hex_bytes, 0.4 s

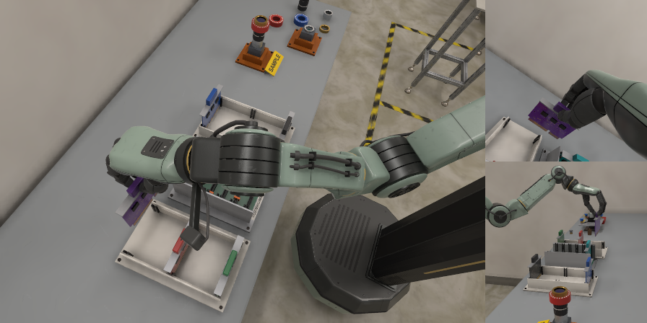R -144 473 211, -27 96 10, -89 -29 36, 8, tips 20 43 149, 26 70 149, 5 69 150, -16 65 145. Camera 698, 8 87 48, 100 -9 0

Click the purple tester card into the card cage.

4026E36A8800800800FFF800800800800800800800800800800800800
